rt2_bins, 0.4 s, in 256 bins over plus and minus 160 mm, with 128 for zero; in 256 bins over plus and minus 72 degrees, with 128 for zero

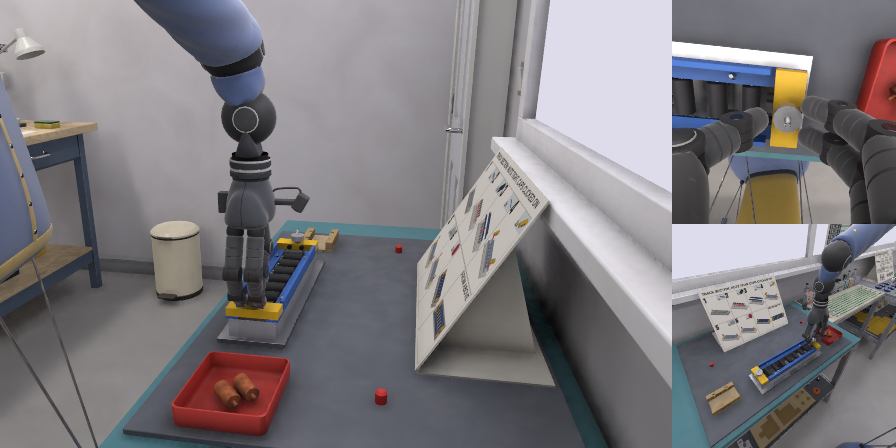R 602 -174 96, -1 0 -100, -19 -98 0, 28, tips 0 -26 177, 15 24 178, -15 24 178. Base. Camera 665 -941 442, 8 95 -30, 100 -8 1

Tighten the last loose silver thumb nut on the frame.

0 127 127 127 129 128 200 209 128 128 128 128 128 128 128 128 128 128 128 128
